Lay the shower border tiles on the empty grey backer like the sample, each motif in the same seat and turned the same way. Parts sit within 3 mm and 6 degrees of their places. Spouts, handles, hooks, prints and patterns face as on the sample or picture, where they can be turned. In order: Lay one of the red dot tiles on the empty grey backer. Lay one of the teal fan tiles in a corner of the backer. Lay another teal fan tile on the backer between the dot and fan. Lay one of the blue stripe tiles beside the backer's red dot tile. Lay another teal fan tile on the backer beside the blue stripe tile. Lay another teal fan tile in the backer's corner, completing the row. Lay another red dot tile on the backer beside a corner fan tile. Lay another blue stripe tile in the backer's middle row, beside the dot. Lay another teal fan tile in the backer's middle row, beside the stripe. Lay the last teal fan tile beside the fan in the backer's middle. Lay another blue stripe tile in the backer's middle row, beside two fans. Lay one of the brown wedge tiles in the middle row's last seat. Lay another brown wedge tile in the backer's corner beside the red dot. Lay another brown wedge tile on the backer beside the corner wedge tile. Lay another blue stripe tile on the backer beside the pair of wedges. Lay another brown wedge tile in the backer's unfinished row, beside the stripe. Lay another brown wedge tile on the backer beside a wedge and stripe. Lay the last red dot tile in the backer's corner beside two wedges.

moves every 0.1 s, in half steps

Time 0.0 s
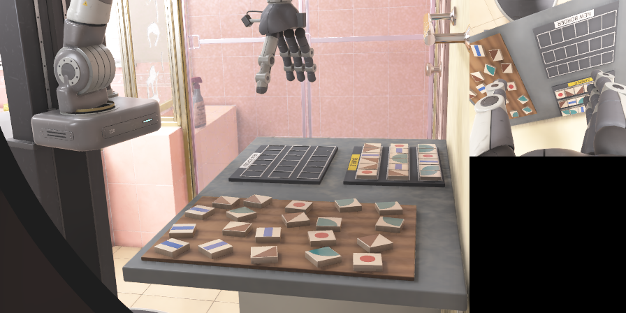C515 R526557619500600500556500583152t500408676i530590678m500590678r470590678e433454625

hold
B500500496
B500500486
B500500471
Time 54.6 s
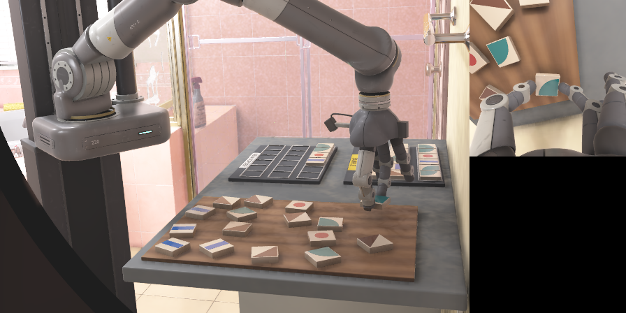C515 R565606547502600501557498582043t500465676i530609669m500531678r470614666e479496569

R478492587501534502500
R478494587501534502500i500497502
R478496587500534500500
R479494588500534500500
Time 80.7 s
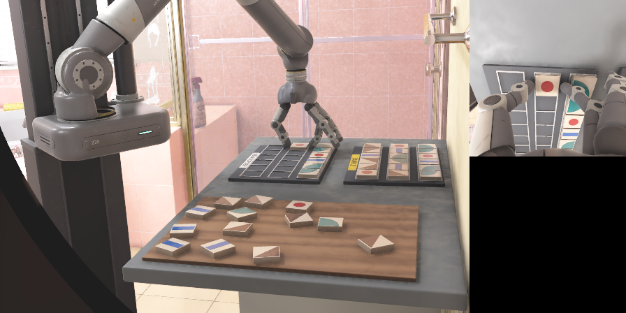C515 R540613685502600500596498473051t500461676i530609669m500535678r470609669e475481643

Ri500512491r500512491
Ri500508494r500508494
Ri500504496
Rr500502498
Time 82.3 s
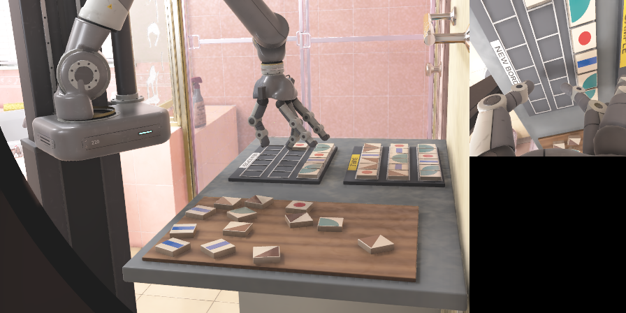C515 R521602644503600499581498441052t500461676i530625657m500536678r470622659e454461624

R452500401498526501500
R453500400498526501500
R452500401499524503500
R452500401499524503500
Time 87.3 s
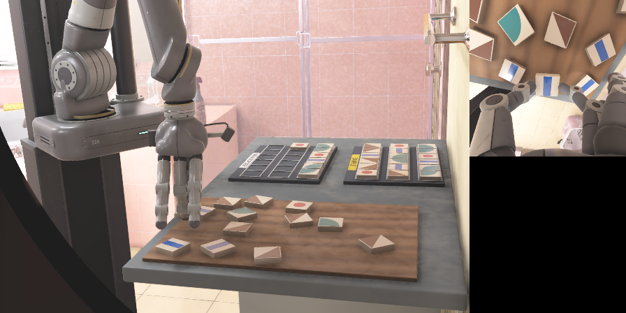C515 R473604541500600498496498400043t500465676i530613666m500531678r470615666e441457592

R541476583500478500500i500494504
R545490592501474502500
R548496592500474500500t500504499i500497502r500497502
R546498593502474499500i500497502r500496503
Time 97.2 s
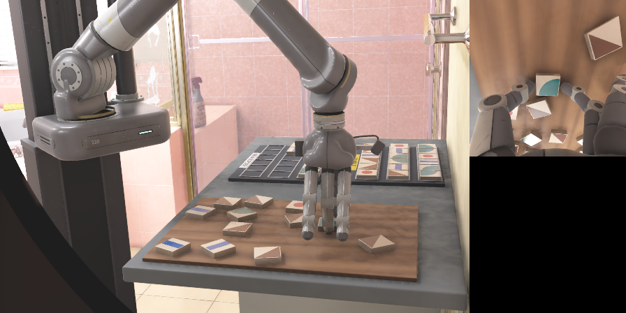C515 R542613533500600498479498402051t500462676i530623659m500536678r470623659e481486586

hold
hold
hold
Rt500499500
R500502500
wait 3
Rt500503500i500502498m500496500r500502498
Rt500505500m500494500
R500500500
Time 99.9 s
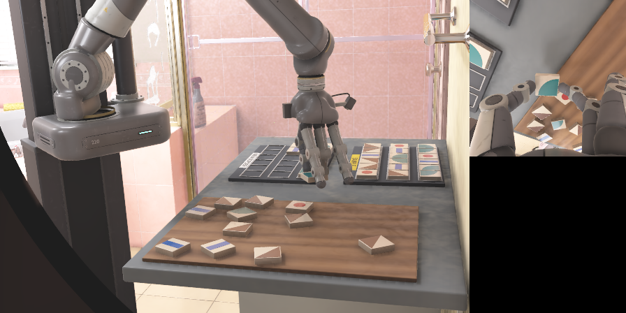C515 R539602577501600497527497404043t500464676i530614666m500531678r470614666e467469606

R493498608501464502500
R494500610501464502500
R493500608501464502500
R492500606500464500500
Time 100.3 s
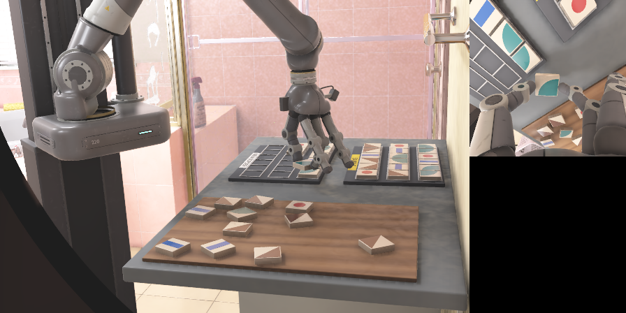C515 R537602601501600498552498415043t500464676i530614666m500531678r470614666e464466614

R493500608502464499500
R493500608503466501500
R493498608501466502500
R493500608500464500500
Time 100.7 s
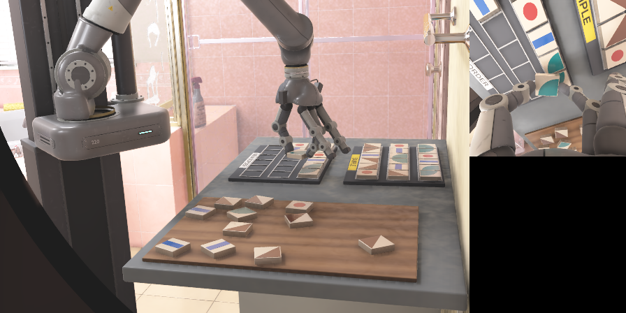C515 R536602625501600498573498432043t500464676i530614666m500531678r470614666e463465621

R494502610502464499500
R494506605502464499500
R493512599500464500500
R494518588500466500500
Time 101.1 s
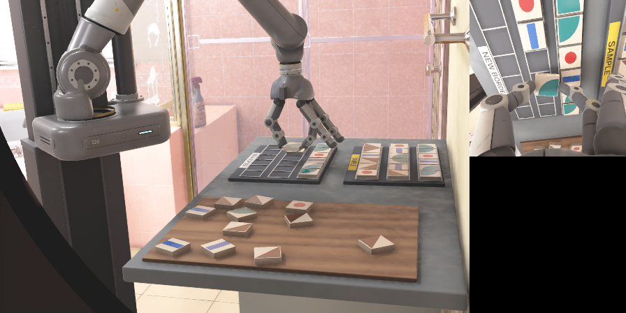C515 R534604651502600499591498458043t500464676i530614666m500531678r470614666e464467628

R495526558502474499500
R498528528502482499500
R499518507
R501504502502498499500
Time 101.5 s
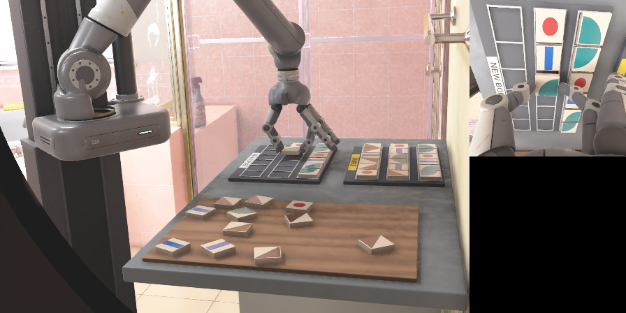C515 R533609660502600499596498472043t500464676i530614666m500531678r470614666e467470631

hold
hold
hold
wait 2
R497498499
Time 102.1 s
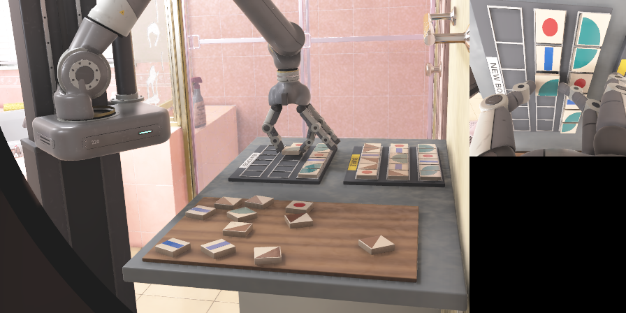C515 R533609660502600500596498472043t500464676i530614666m500531678r470614666e467470631

hold
hold
hold
R502502499498498501500
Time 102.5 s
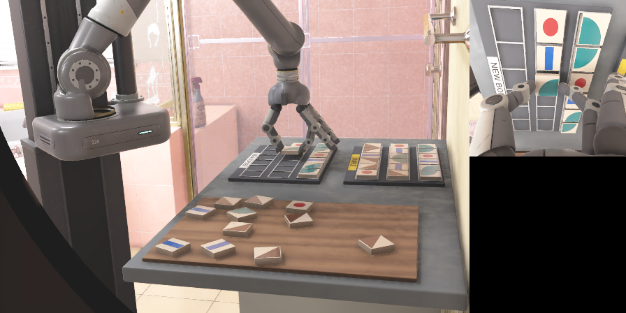C515 R533609660502600500596498472043t500464676i530614666m500531678r470614666e467470631

R502506499
R502512499
R499514498
R499512498
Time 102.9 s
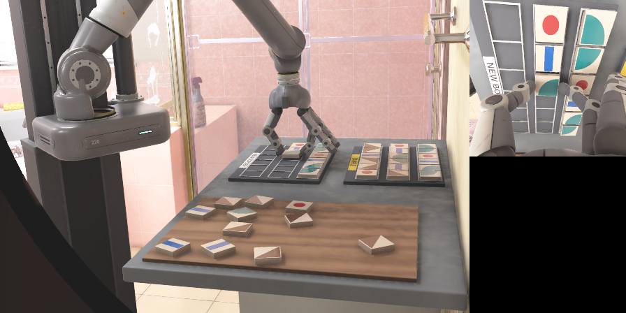C515 R533611659502600499596498473043t500464676i530614666m500531678r470614666e468471632

R500508500
R500506500
R500504500
R500502500
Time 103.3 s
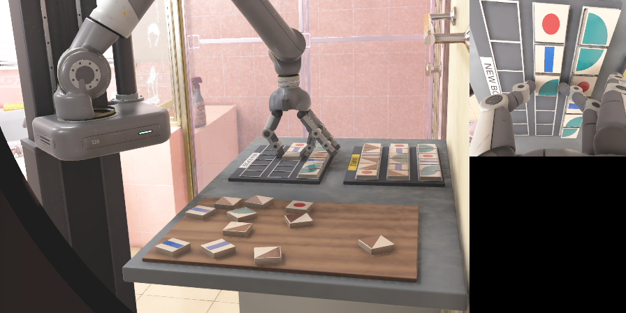C515 R533613659502600499596498473043t500464676i530614666m500531678r470614666e469472632

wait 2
Rt500502500m500498500
Rt500499500m500499500
Rt500498500m500501500
Rt500497500m500503500
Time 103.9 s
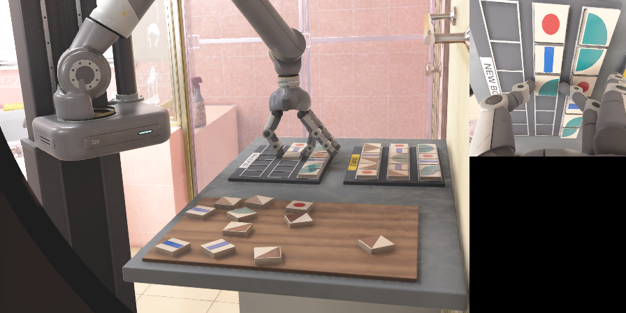C515 R533613659502600499596498473045t500463676i530614666m500532678r470614666e469472632

Rt500497500
hold
Rt500499500i500505496m500503500r500505496
Ri500507495r500507495
hold
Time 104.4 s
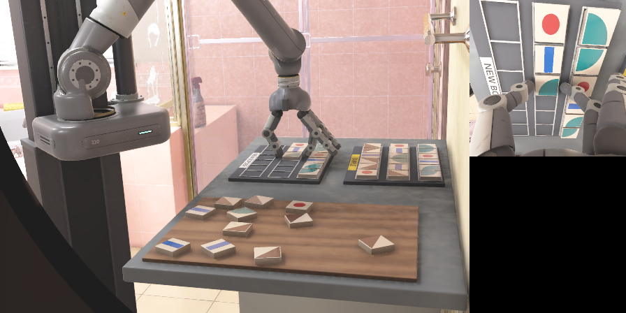C515 R533613660502600499596498473051t500461676i530617663m500535678r470617663e469472632

Ri500506494r500506494
Ri500505495r500505495
hold
Ri500503498r500503498
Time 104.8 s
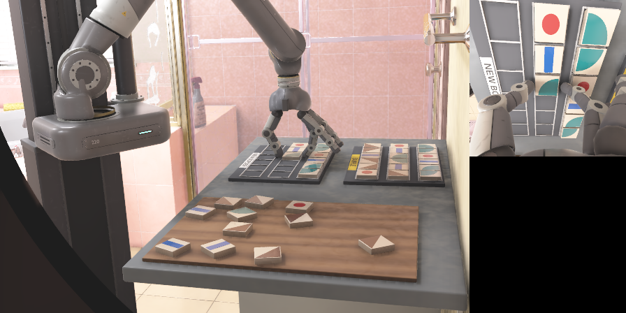C515 R533613659502600499596498473052t500461676i530623658m500536678r470623658e469472632

R500490500
R500476500
R495464485500498500500
R483458457500494500500
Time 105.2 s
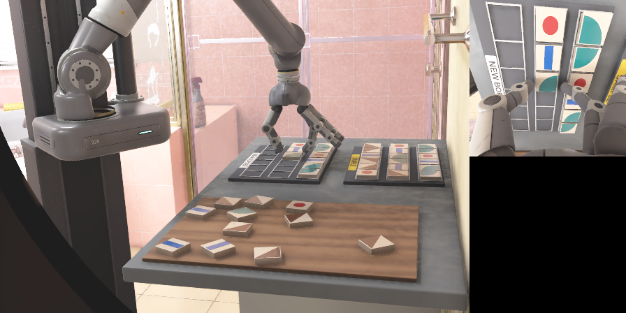C515 R533608658502600499596498473052t500461676i530625657m500536678r470625657e467470630

R475462430500488500500
R470474412501482502500
R468488402501480502500
R466496399500478500500
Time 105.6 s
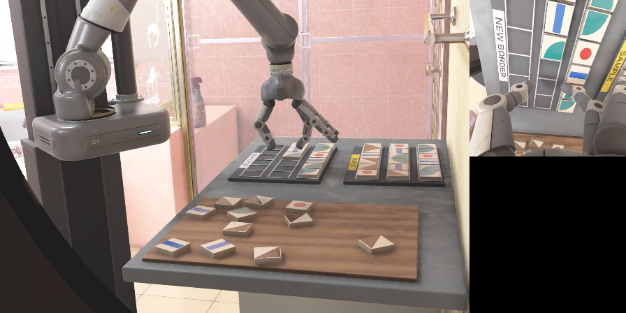C515 R527602640502600500599498485052t500461676i530625657m500536678r470625657e459463620

R466498399500478500500
R466498399498478501500
R467500400498478501500
R467500400499480503500
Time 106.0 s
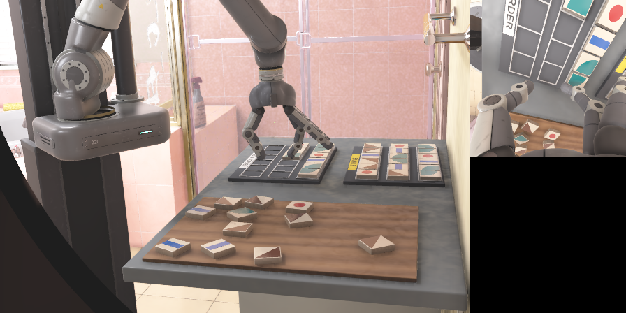C515 R520602618503600500600497503052t500461676i530625657m500536678r470625657e452459610

R466500399499480503500
R466500399500478500500
R466500399500478500500
R466500399498478501500
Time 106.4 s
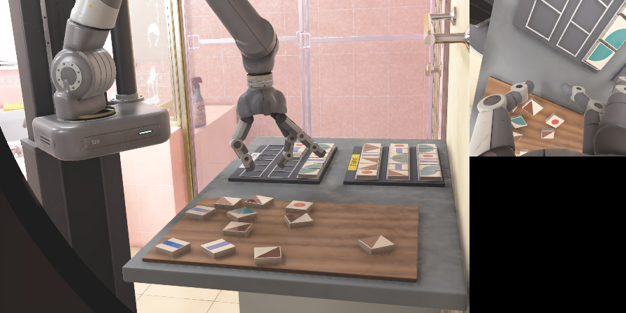C515 R512602596502600501598497519052t500461676i530625657m500536678r470625657e447458601

R467500400498478501500
R467500400498478501500
R467500400498480501500e488502470
R467502400500480500500e491504469
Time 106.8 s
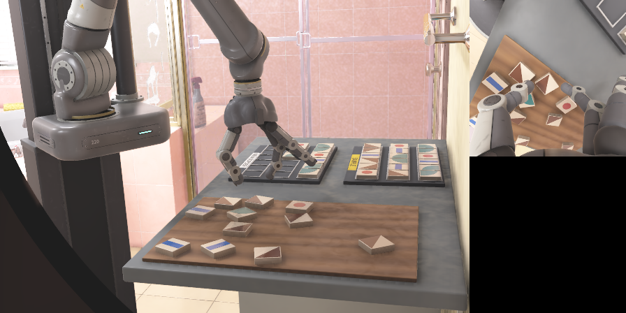C515 R505602573502600501594498535052t500461676i530625657m500536678r470625657e443457594

R467508405500478500500
R470514412498478501500
R479520435498482501500
R489522463498488501500
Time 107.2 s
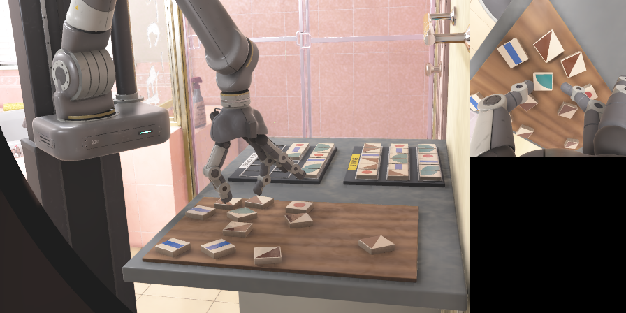C515 R499604556502600502588498548052t500461676i530625657m500536678r470625657e443460585

R495518485498492501500
hold
R500502500
hold
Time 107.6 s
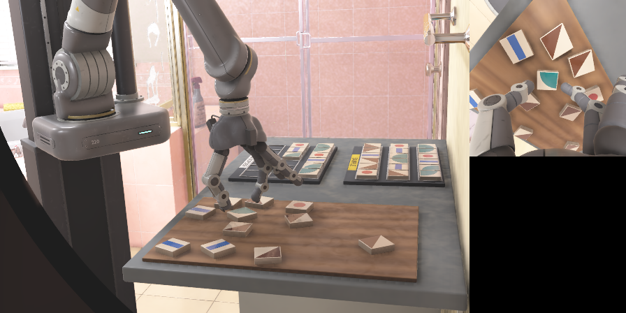C515 R498607553502600501585498553052t500461676i530625657m500536678r470625657e444461583

hold
hold
R498508501500502500500
R497518499
R499522498
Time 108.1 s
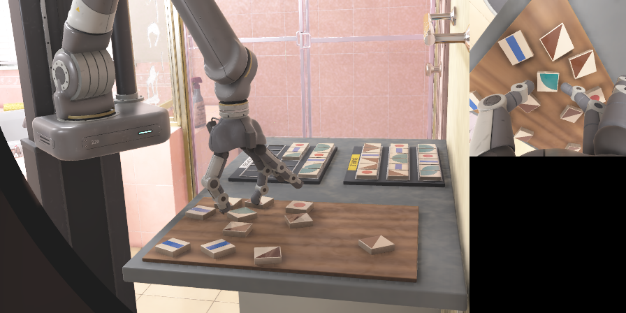C515 R498609553501600501585498552052t500461676i530625657m500536678r470625657e445462582

R502518499
R501512502
R500510500
hold
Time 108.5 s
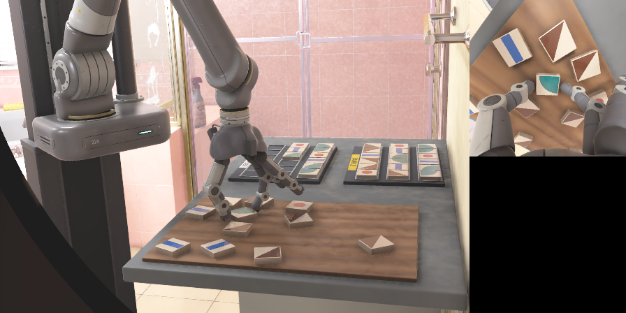C515 R498612553501600501586498552052t500461676i530625657m500536678r470625657e447463581

R500504500
hold
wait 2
Rt500505500m500495500
R500502500
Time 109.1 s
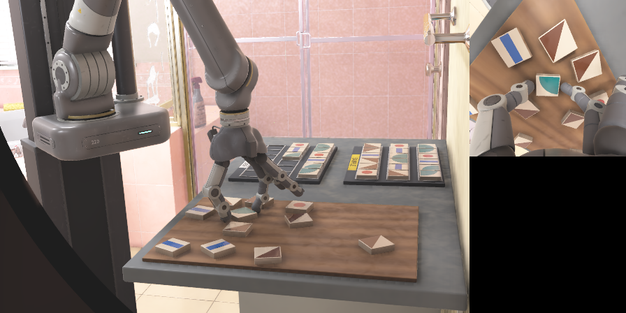C515 R498613553501600501585498552052t500461676i530625657m500536678r470625657e448463580

Rt500505500m500495500
Rt500505500m500495500
Rt500501499m500498499
Rt500504499i500497502m500493498r500497502
R500492500i500494505r500494505
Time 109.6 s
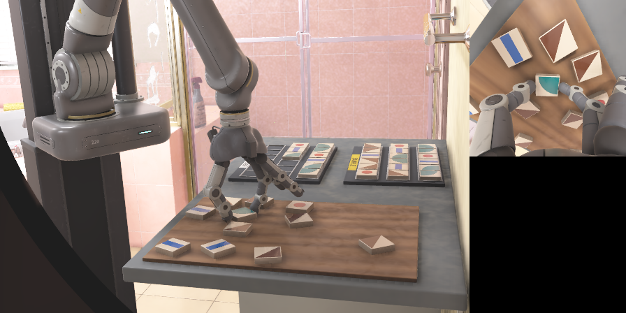C515 R498613553501600501586498552044t500465676i530624658m500532678r470624658e448463580

R500478500i500493506r500493506
R504462513499502498500i500492506r500492506
R512452539500506500500i500492506r500492506
R522458567500514500500i500493505r500493505
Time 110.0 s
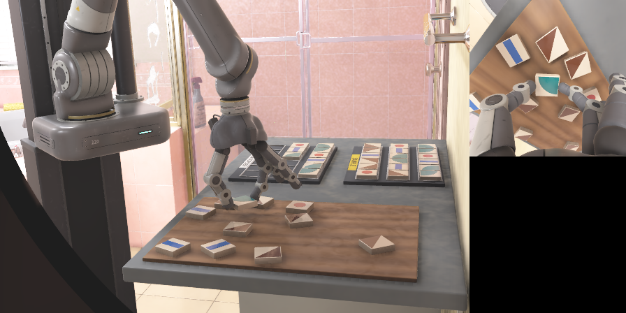C515 R499607555502600501586498551043t500465676i530616664m500531678r470616664e444460585

R530472588500520500500i500493505r500493505
R532486598500522500500
R535494599502524499500
R533498600502524499500
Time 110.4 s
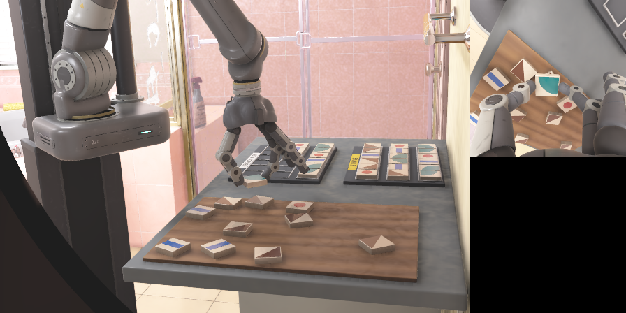C515 R506602577502600500594498535043t500465676i530608670m500531678r470608670e444457596

R534500601503524501500
R534500601500524500500
R534500601500524500500
R534498601502524499500
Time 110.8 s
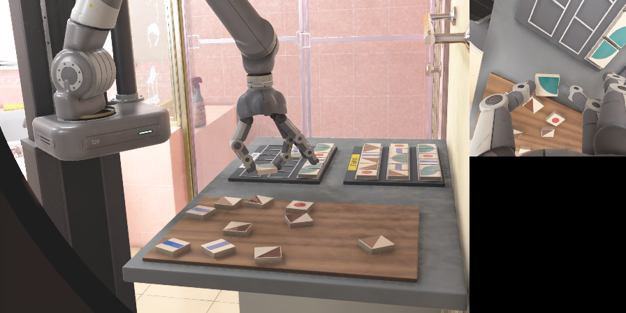C515 R514602600502600500599498517043t500465676i530608670m500531678r470608670e448458604

R533500600502524499500
R533500600502524499500
R533500600502524499500
R533502600500524500500
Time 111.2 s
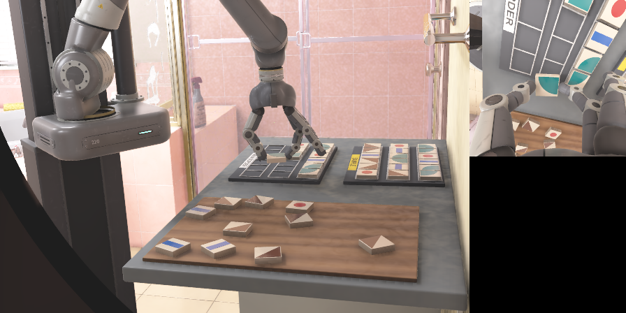C515 R521602622502600500600498498043t500465676i530608670m500531678r470608670e454460612

R533504600500524500500
R533510595502524499500
R529516586502522499500
R520522564501520497500
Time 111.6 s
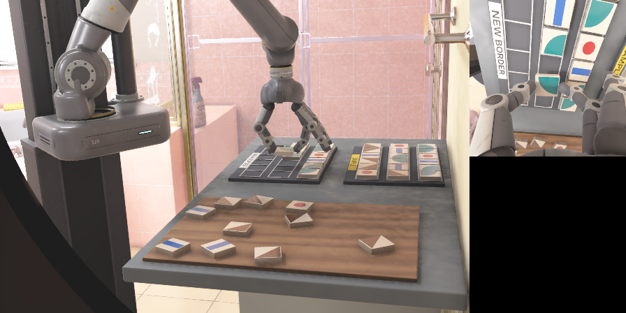C515 R528604643501600499598498480043t500465676i530608670m500531678r470608670e461465622

R510526535501514497500
R503522512502508499500
hold
hold
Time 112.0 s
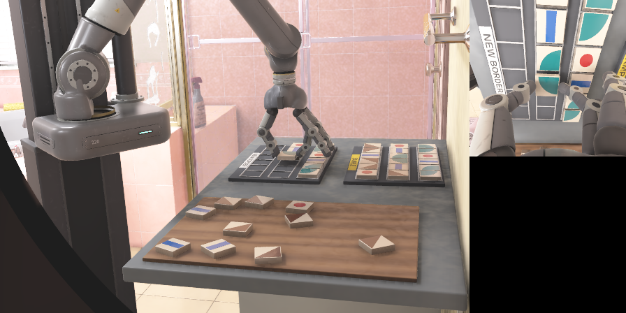C515 R530609647502600499596498472043t500465676i530608670m500531678r470608670e465467625

hold
hold
R500502500
R500506500
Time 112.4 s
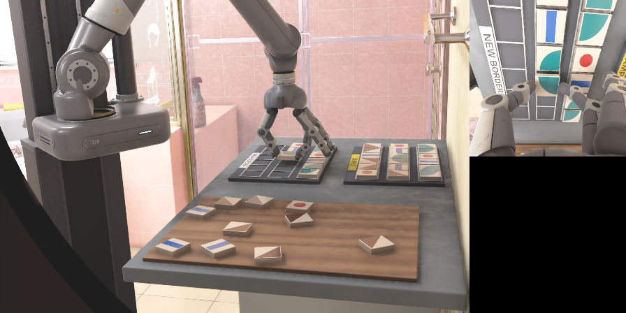C515 R530609647502600500596498473043t500465676i530608670m500531678r470608670e465467625

R500510500
R502514499
R500512500
R500510500
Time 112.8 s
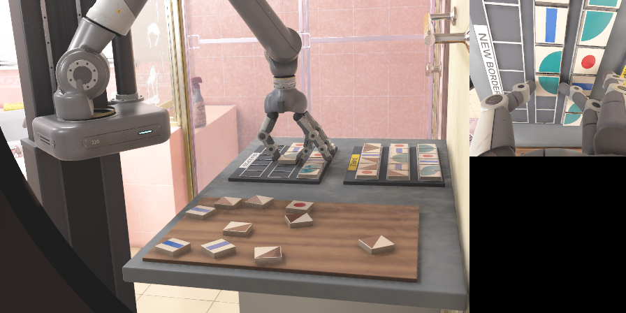C515 R530611647502600500596498473043t500465676i530608670m500531678r470608670e466469626

R500506500
R500504500
hold
hold
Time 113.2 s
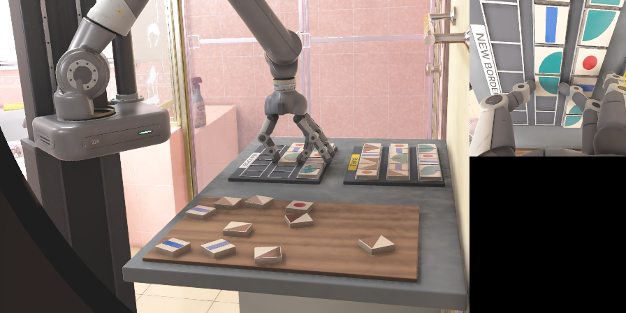C515 R530613647502600500596498473043t500465676i530608670m500531678r470608670e467469626

hold
Rt500502500m500497500
Rt500501500m500499500
Rt500498500m500502500
Rt500497500m500503500
Rt500496500m500503500
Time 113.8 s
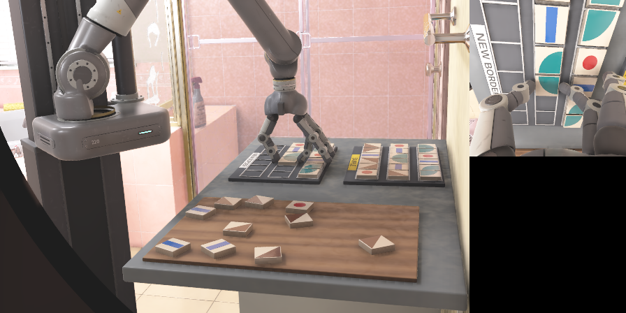C515 R530613647502600500596498473046t500463676i530608670m500533678r470608670e467469626

Rt500498500i500502499m500503500r500502499
Ri500509494r500509494
Ri500512491m500502500r500512491
Ri500510492r500510492
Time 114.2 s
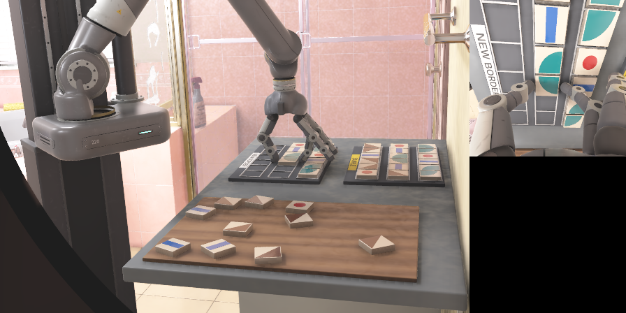C515 R530613647502600500596498473051t500461676i530615665m500536678r470615665e467469626

Ri500508493r500508493
Ri500506495r500506495
hold
Ri500502498r500502498
R499492498
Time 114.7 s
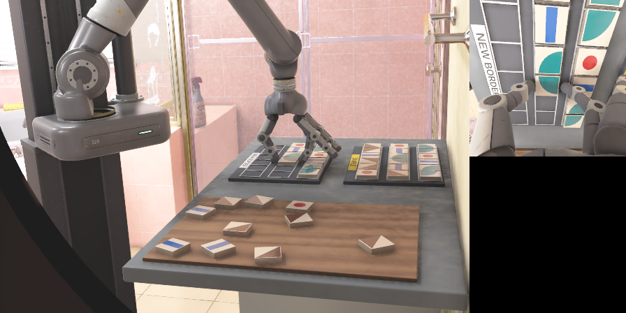C515 R530613647502600500596498473052t500461676i530624658m500536678r470624658e467469626

R499478498i500501499r500501499
R495464485500502500500i500501499r500501499
R487456460500504500500
R478462433500508500500
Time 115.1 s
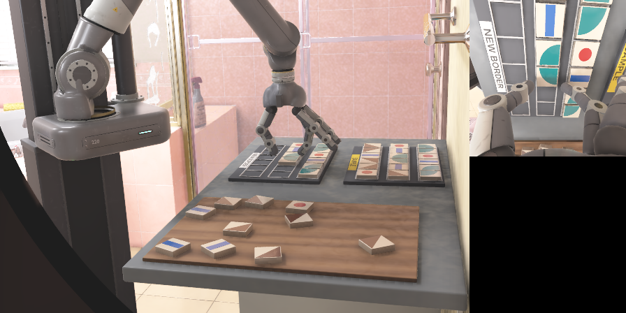C515 R529606643502600499596498471052t500461676i530624657m500536678r470624657e462465623

R471476414500512500500
R469488404499514503500
R469494401499514503500
R469498401500514500500
